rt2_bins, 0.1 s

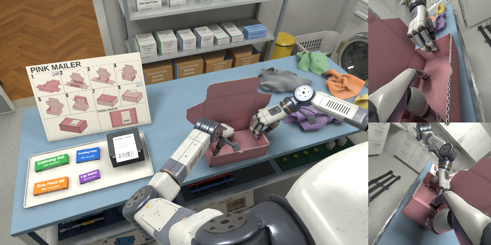R 515 -182 50, 2 22 -98, 10 97 22, 4, tips 13 37 123, 23 56 125, 6 57 123, -11 43 59, -22 41 53. L 534 -39 14, 3 -3 -100, -50 86 -4, 96, tips 15 15 122, 24 -106 124, 8 -107 125, -10 -40 66, -21 -39 59. Base. Camera -1 325 833, 64 -23 -74, -33 -94 1

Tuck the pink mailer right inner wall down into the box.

0 129 127 124 128 128 128 254 128 128 128 128 128 128 128 128 128 128 128 128 128 128 128 128 128 128 128 128 128 13 128 128 128 128 128 128 128 128 128 128 128 128 128 128 128 128 128 128
